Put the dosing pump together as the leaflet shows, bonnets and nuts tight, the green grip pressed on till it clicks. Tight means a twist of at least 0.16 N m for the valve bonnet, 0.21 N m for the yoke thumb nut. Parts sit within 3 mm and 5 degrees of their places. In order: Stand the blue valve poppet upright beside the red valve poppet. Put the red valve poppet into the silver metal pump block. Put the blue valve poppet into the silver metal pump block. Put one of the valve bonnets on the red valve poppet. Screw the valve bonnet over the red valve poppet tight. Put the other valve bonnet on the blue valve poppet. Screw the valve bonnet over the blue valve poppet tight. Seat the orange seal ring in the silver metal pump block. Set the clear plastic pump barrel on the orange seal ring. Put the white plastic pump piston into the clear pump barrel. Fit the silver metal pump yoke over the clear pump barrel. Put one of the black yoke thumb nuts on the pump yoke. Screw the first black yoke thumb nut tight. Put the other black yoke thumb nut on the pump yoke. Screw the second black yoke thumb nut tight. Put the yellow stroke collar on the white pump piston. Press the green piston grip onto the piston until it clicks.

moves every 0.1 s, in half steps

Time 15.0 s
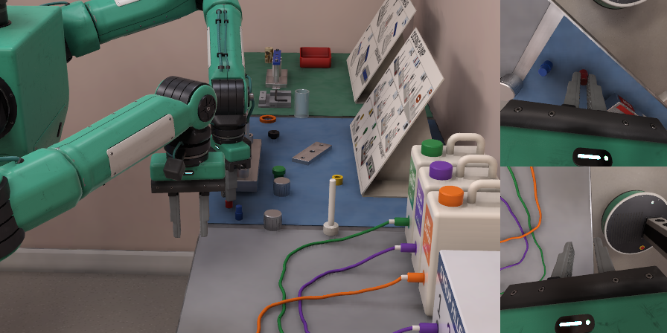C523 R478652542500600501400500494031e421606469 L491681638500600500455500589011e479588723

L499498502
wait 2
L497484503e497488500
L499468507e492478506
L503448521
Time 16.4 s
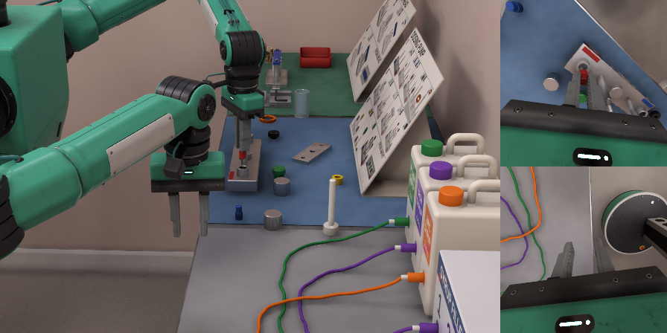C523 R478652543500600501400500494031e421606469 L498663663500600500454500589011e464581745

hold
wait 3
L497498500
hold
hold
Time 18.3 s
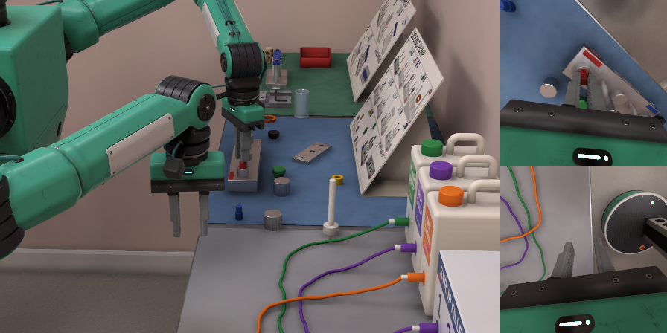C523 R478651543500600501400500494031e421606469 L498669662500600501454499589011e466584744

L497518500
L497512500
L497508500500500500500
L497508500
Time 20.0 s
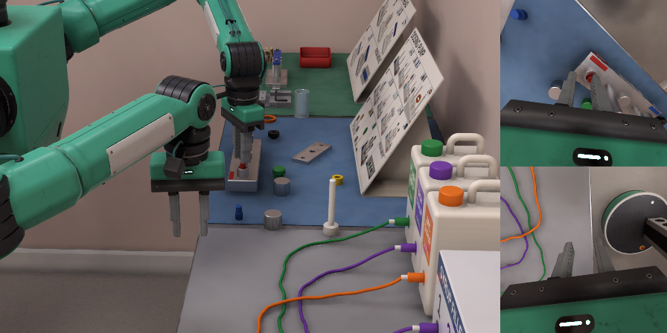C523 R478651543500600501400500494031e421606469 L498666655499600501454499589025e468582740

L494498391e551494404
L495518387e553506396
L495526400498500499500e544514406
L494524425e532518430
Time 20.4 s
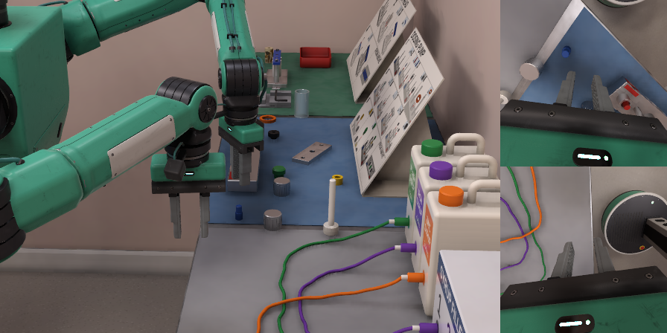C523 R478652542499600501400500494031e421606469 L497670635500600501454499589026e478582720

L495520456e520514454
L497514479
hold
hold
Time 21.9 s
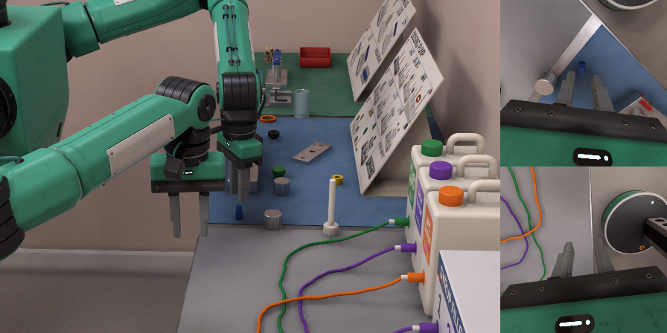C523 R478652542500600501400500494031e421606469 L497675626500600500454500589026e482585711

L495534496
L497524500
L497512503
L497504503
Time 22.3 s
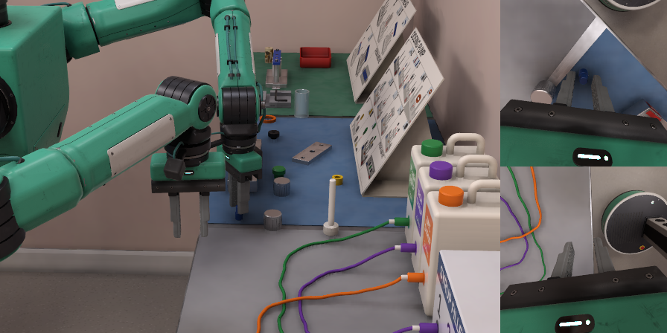C523 R478652542500600501400500494031e421606469 L496681625500600500454500589026e483589710

hold
L499498502498500499474
hold
hold
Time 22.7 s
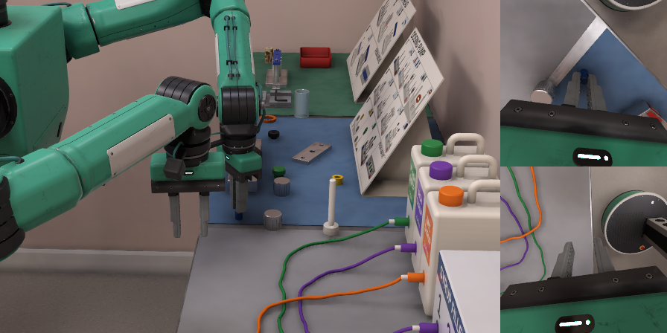C523 R478652542500600501400500494031e421606469 L496681625500600500454500589011e483589710

hold
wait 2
L497484503
L499468507
L500448526e485470527
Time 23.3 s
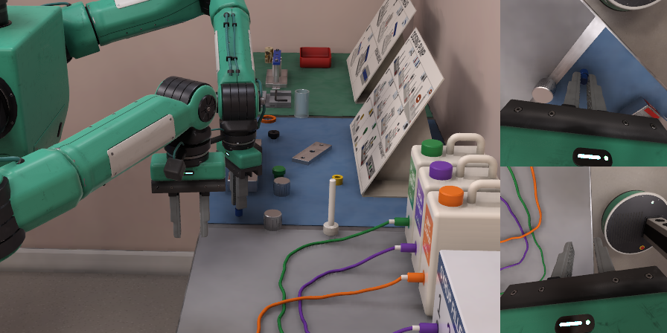C523 R478652542500600501400500494031e421606469 L496679625500600500454500589011e483587711

L500434547e476462548
L501422574e464462572
L500420591e453466591
L504418599e446470593
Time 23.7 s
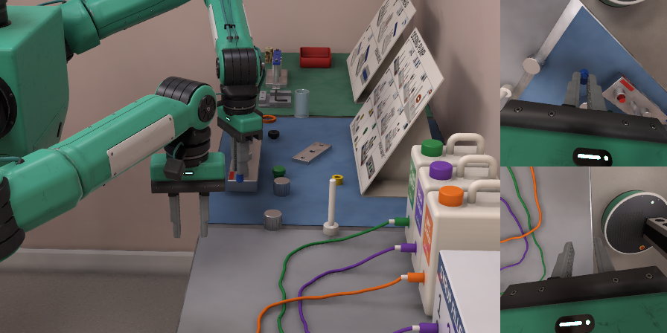C523 R478652542500600501400500494031e421606469 L497663639501600499454501589011e475579726

L504416602e442474589
R499498502 L504418602e437480588
L503424603e434488586
L504444615e431502586
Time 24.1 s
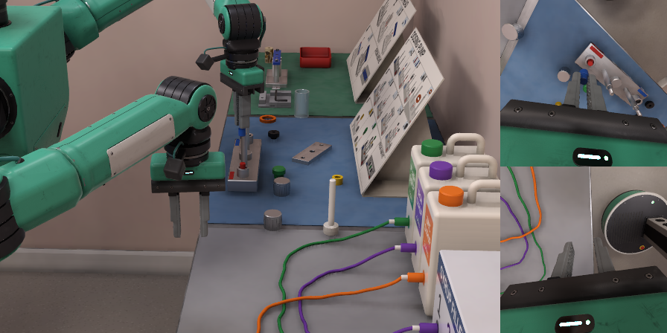C523 R478652542500600501400500494031e421606469 L498646660501600499454501589011e461575745

L504468623e429514586
L504486630
L505496632
L505500632502500501500
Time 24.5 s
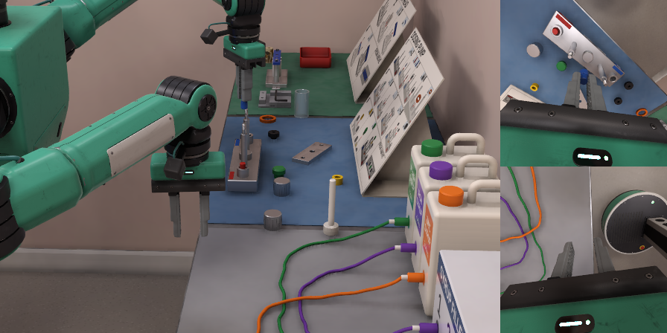C523 R478652543500600501400500494031e421606469 L499642686501600499454501589011e445580763

L505510626e432540560
L502544601e449538543
L501580571e471542528
L501594540e489536517
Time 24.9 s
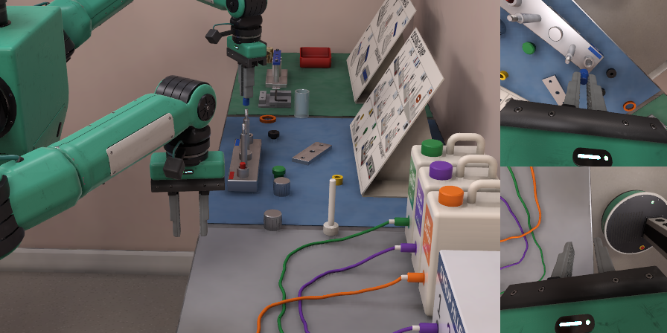C523 R478651543500600501400500494031e421606469 L500651708500600500454500589011e434589773

L500586518500500500500
L498564506
L496538502
L497516500
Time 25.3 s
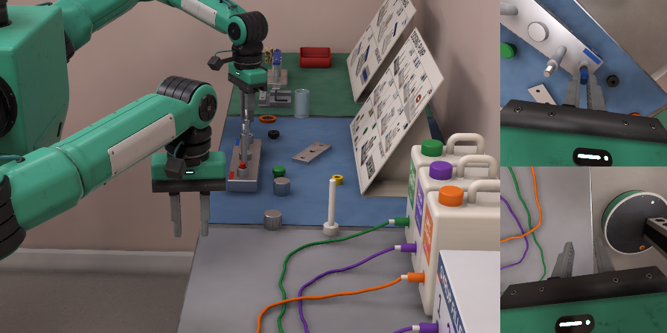C523 R478652543500600501400500494031e421606469 L500665710500600500454500589011e434594775

L497504500
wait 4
L498498499
hold
hold
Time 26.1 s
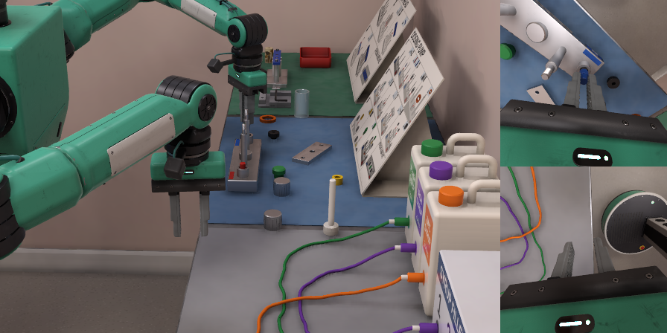C523 R478652543500600501400500494031e421606469 L500666710500600500454500589011e434594774

L498498499
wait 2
L497502500
L499506502500500497500
L499508502
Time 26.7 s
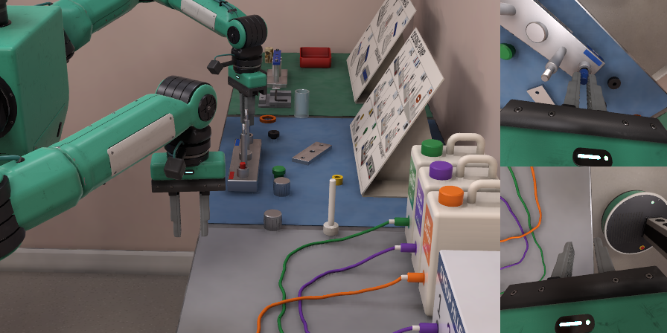C523 R478652543500600501400500494031e421606469 L500667710501600500454501589011e434594775

L499508502500500497500
L499508502498500499500
L499508502498500499500
L499508502
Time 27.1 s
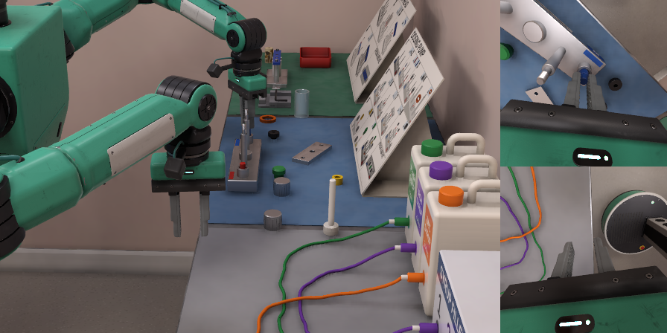C523 R478652543500600501400500494031e421606469 L500669710502600499454502589011e434595775

L497508500
L497510500
L498512499
L498510499
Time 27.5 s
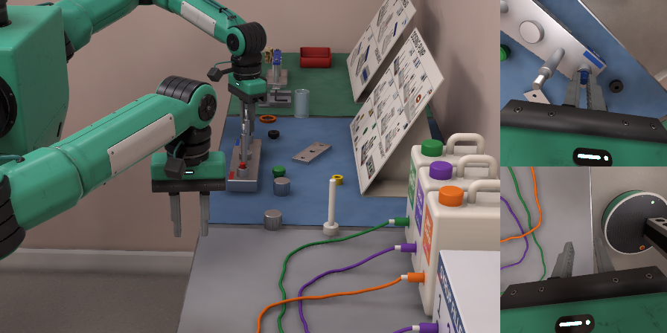C523 R478652543500600501400500494031e421606469 L500671711502600499454502589011e434596775

L496508499
L496508499
L497508497
L497506497
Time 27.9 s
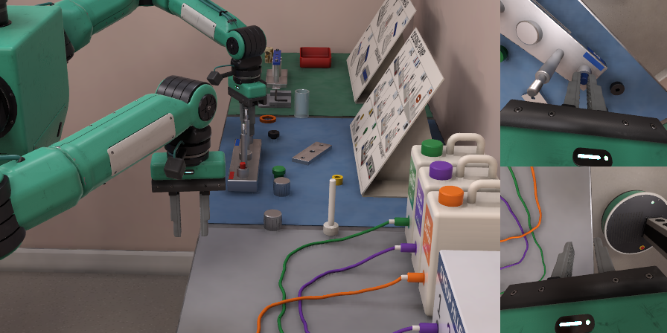C523 R478651543500600501400500494031e421606469 L500673711502600499454502589011e434597775

hold
hold
hold
L496500499500500500511
hold
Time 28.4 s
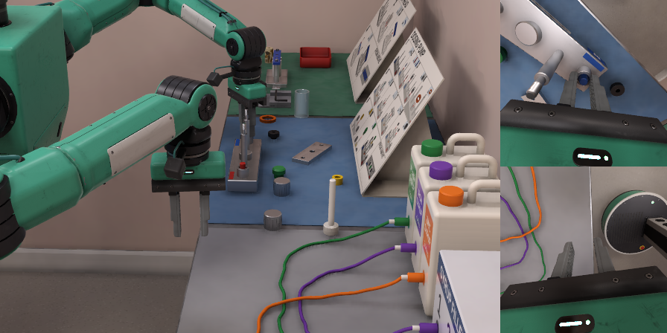C523 R478652543500600501400500494031e421606469 L500673710502600499454501589022e434597775

L498498499
hold
L499490502
L497476500
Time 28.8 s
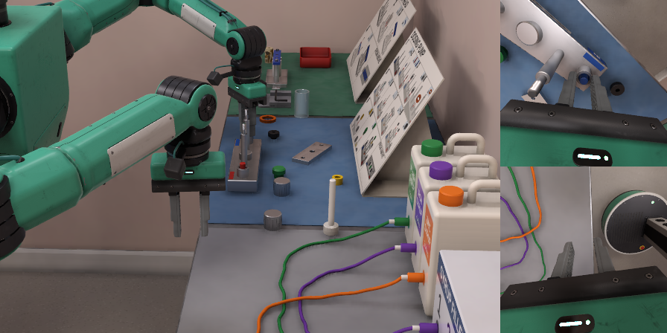C523 R478652543500600501400500494031e421606469 L500673710502600499454501589022e434597775

L497452500e496482499
L498426499e493474499
L502406488500498500500e499468494
L503396468500492500500e514460483
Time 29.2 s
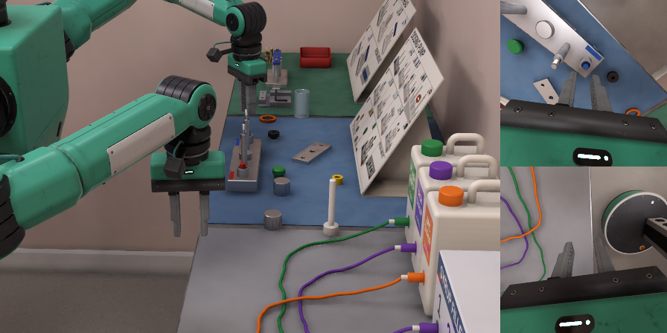C523 R478651543500600501400500494031e421606469 L500656709502600499453502588022e433592775

L508414437500482500506e541450464
L512452401502468501500
L517484376500460503510
L518498369500458503500e593458413
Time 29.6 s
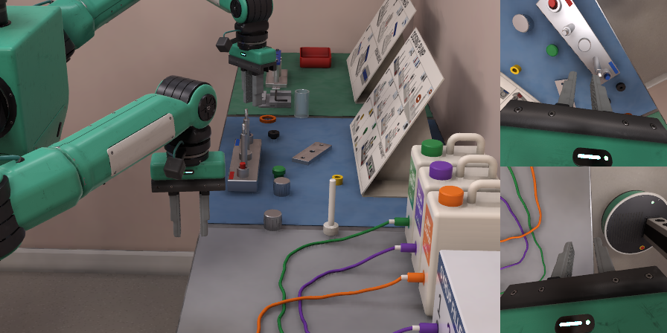C523 R478651543500600501400500494031e421606469 L503647691501600500436501577022e445582764

L516500371500460500514e588462407
L515498369501460498500e583466400
L515510372498460499504e578478396
L517528376498460499500e574490392
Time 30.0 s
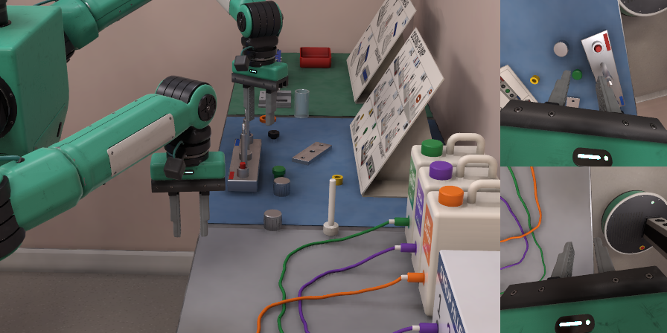C523 R478652542500600501400500494031e421606469 L508649660501600500415501552040e463575744

L515544382498462499503e569502391
L515556385499464502500e565514390
L514562389497466500504e558522389
L515566391498466499500
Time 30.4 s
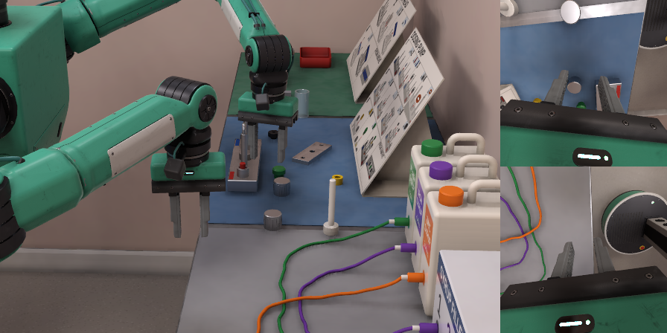C523 R478652542500600501400500494031e421606469 L511661635500600500404500528047e476576721

L513560399498468499500
L512550414498472499500
L508540437498480499500
L505530463498488499500
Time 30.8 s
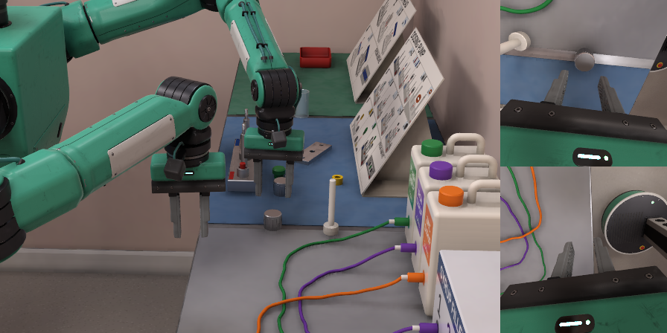C523 R478652542500600501400500494031e421606469 L514671618499600500401499511047e483583702

L501518483498494499503
hold
L499500502
hold
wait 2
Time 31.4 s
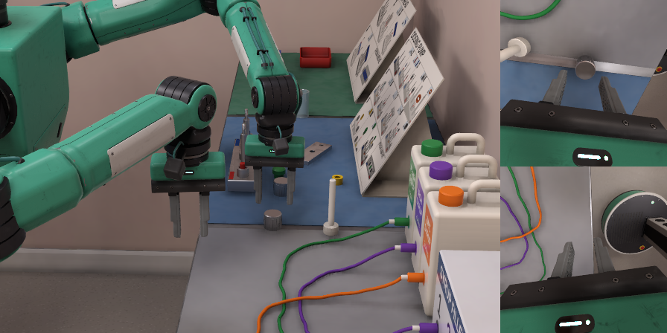C523 R478652542500600501400500494031e421606469 L514673617500600500400500509050e484584700

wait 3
L499498504e500496497
hold
hold
L497500503
hold
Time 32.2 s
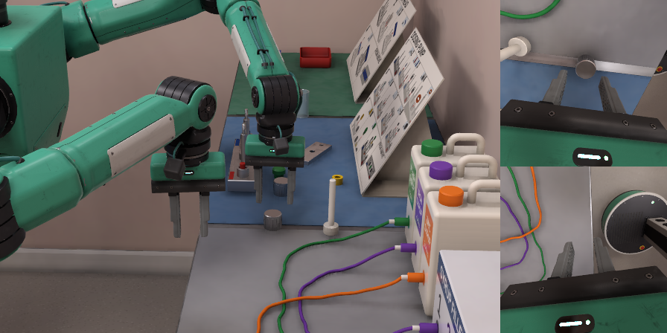C523 R478652542500600501400500494031e421606469 L514673617500600500400500509050e484584699

hold
L496508499
L494518498
L494530498
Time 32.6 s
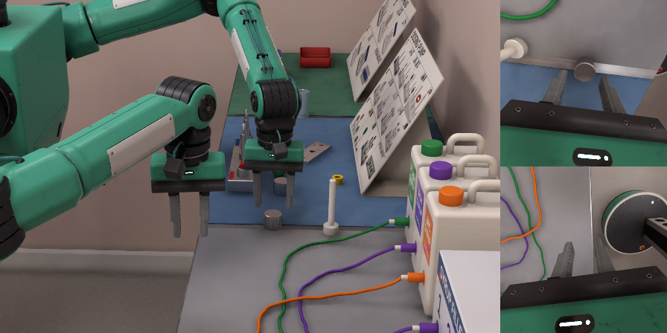C523 R478652542500600501400500494031e421606469 L513676617500600500400500509050e484585699

L494538498
L496534499
L497522500
L499510502
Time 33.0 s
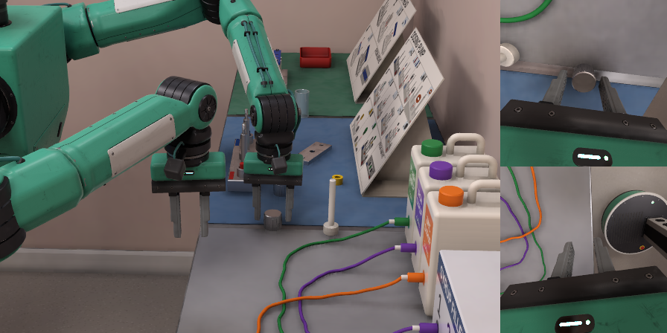C523 R478652542500600501400500494031e421606469 L513682616500600500400500509050e486589698

hold
hold
L497498503500500500472
hold
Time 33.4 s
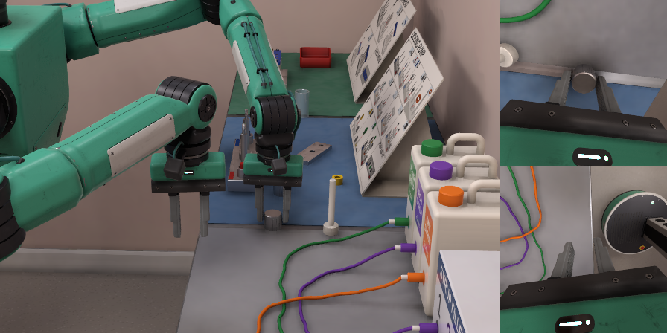C523 R478652542500600501400500494031e421606469 L513682616500600500400500509035e486589698

hold
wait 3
L499486502
L496472505
L491458524498498499500e491472521
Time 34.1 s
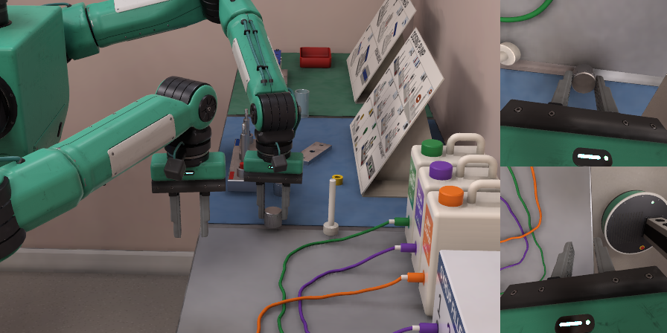C523 R478652542500600501400500494031e421606469 L513680617500600500400500509034e485588698

L483450546
L476448573500496500500
L469452594
L466454604502494501500e461468597
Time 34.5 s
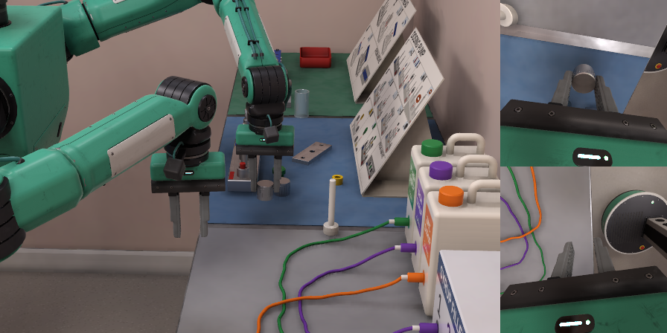C523 R478652542500600501400500494031e421606469 L509670630501600500400501507034e480580713

L463456607e454470599
L463462607500494500500e448476600
L466472604499494502500e446486596
L470484592
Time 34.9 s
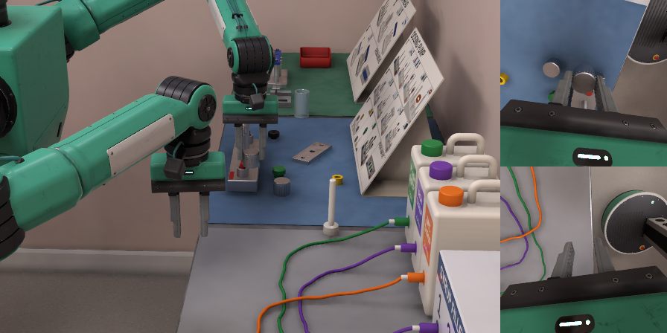C523 R478652542500600501400500494031e421606469 L502662652501600499400501503034e469574734

L474496575502496501500
L483510548
L491516524
L496512507
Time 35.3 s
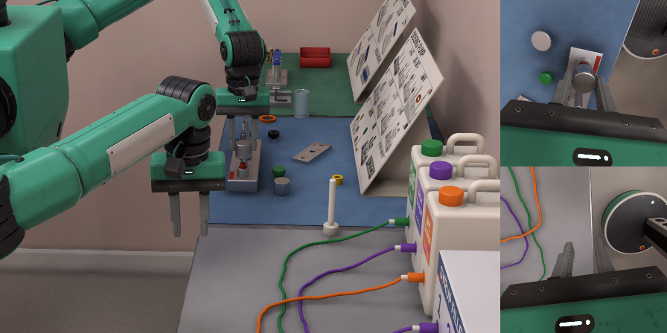C523 R478652543500600501400500494031e421606469 L498664663500600500400500501034e463576743

L499504502
hold
L496498502
hold
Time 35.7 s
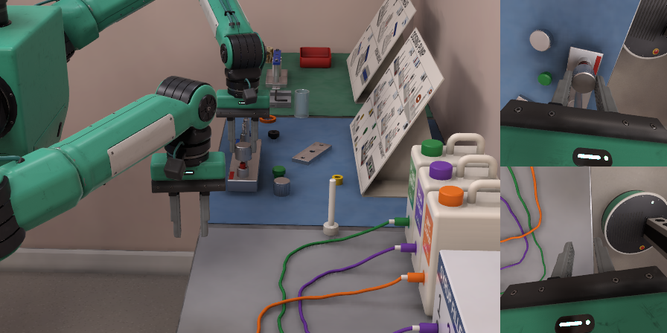C523 R478652543500600501400500494031e421606469 L498665663500600500400500501034e463576743

L497502500
L498506499
L497510497
L497510497
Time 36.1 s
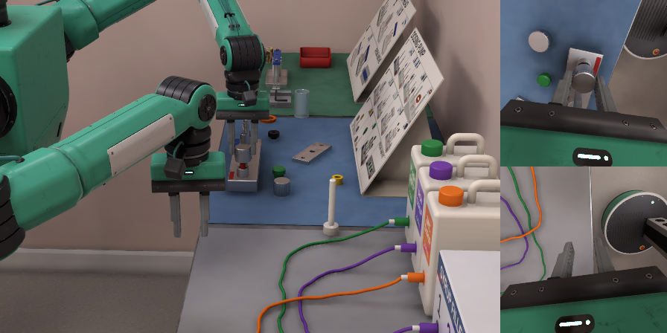C523 R478652543500600501400500494031e421606469 L498666663500600500400500501034e464577743

L496508499
L497508500
L499508502
L499510502
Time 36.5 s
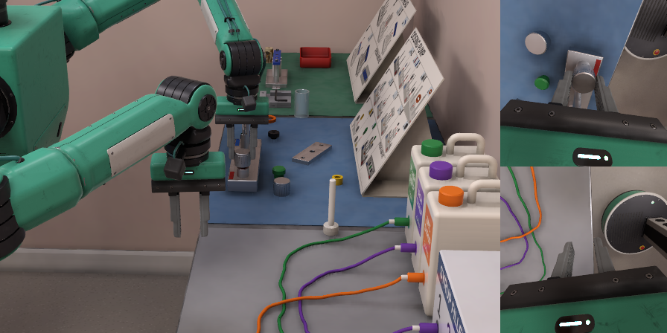C523 R478652543500600501400500494031e421606469 L498668662500600500400500501034e465578742

L499510502
L497510500
L496508502
L496508502
